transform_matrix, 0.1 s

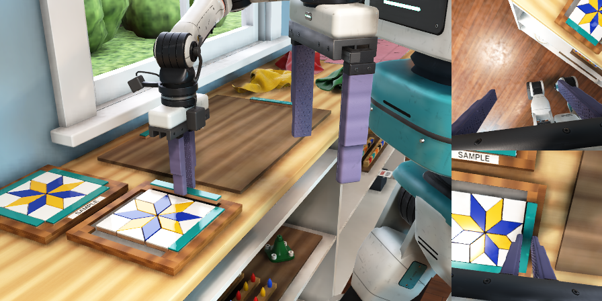R 461 -179 44, 0 0 -100, -67 -74 0, 18. L 340 180 252, 0 0 -100, 0 -100 0, 128. Base. Camera 571 701 485, -20 -90 -39, -97 22 -2
right matrix: 0.738 -0.674 -0.004 0.461 -0.674 -0.738 -0.001 -0.179 -0.002 0.003 -1.000 0.044; gripper: 0.018
left matrix: 1.000 0.000 0.000 0.340 0.000 -1.000 0.000 0.180 0.000 0.000 -1.000 0.252; gripper: 0.128
base: 0.000 0.000 0.000

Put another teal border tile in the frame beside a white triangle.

right matrix: 0.739 -0.674 -0.003 0.462 -0.674 -0.739 0.000 -0.178 -0.003 0.002 -1.000 0.041; gripper: 0.013
